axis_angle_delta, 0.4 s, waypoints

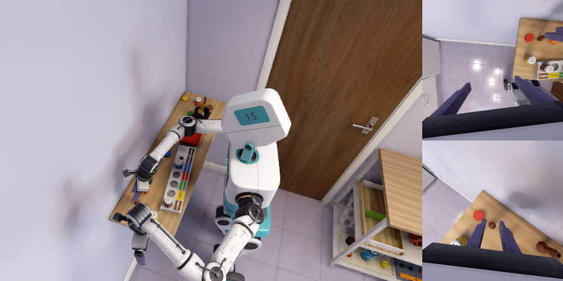R 575 88 93, 33 9 -94, 26 -96 0, 38. L 441 370 235, 0 0 -100, 0 -100 0, 128. Base. Camera 258 752 1335, -2 -65 -76, -99 -7 9

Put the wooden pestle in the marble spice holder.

right position: 0.0 0.0 -2.0; rotation: 0.84 -0.50 -0.22 0.1; gripper: 1.0
left position: 0.0 0.0 0.0
